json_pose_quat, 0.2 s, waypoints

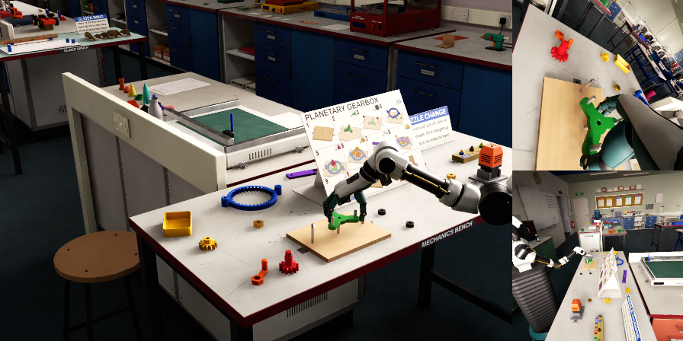R 651 -182 66, 4 -8 -100, 97 24 3, 75, tips 15 3 124, 24 93 125, 6 93 125, -10 43 56, -22 42 51. Base. Camera 455 1433 885, 25 -89 -38, -96 -26 -3
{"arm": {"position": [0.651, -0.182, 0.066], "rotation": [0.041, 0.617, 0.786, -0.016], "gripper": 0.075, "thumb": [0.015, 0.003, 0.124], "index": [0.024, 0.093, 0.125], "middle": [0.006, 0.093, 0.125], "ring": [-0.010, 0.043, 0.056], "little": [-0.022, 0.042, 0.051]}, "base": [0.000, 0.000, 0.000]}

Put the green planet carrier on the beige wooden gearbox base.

{"arm": {"position": [0.650, -0.182, 0.059], "rotation": [0.040, 0.616, 0.786, -0.017], "gripper": 0.060, "thumb": [0.016, 0.013, 0.124], "index": [0.024, 0.086, 0.126], "middle": [0.006, 0.088, 0.125], "ring": [-0.010, 0.042, 0.056], "little": [-0.021, 0.041, 0.051]}}
